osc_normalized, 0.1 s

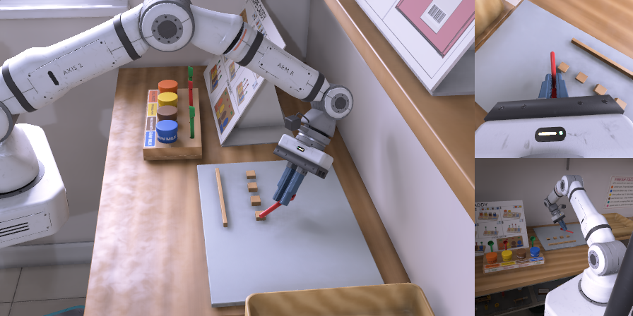R 572 -288 875, -60 -23 -77, -37 93 1, 8. Camera 65 -1147 1626, 35 76 -55, 91 -42 1

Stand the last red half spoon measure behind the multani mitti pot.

[-0.022, 0.123, 0.070, 0.011, -0.021, -0.046, 0.99]
